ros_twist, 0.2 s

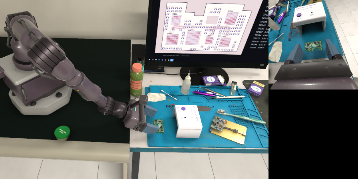R 431 200 36, 63 64 -43, 71 -70 0, 70. Camera 765 -264 717, -50 53 -68, 71 70 3

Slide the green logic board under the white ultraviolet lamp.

twist: {linear: {x: 0.009, y: 0.011, z: -0.008}, angular: {x: 0.00, y: 0.00, z: 0.00}}
gripper: {position: 0.070}
